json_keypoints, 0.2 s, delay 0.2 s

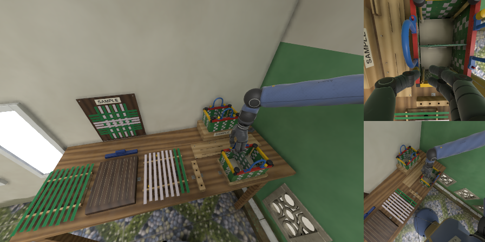R 641 -319 190, 0 0 -100, -99 -15 0, 18, tips 0 -21 177, 15 20 178, -15 19 178. Base. Camera 142 -5 826, 76 3 -65, 4 -100 0
{"arm": {"points": [640.9, -318.4, 310.4, 659.7, -316.0, 190.4, 622.0, -321.9, 190.5], "thumb": [0.0, -21.2, 176.9], "index": [15.2, 19.8, 178.2], "middle": [-15.2, 19.0, 177.6]}, "base": [0.0, 0.0, 0.000]}

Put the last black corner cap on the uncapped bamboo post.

{"arm": {"points": [641.5, -318.7, 313.5, 668.8, -314.5, 193.5, 613.7, -323.6, 193.6], "thumb": [0.0, -29.7, 176.9], "index": [15.2, 28.3, 178.2], "middle": [-15.2, 28.0, 178.6]}}
